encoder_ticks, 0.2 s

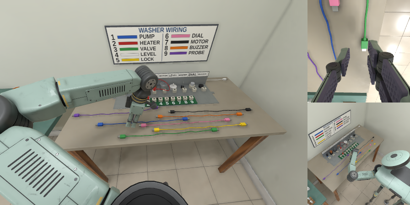R joints -65 114 83 126 77 98 30, 603 70 112, 1 33 -94, -100 0 -1, 29. Torso joints 599. Base. Head -5 42. Camera 239 -8 552, 74 -6 -67, -9 -100 0
1303,3341,2993,3478,2921,3164,2388,29,599,0,0,2048,1992,2525

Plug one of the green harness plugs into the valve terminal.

1331,3357,3066,3526,2976,3172,2333,29,599,0,0,2048,1990,2525
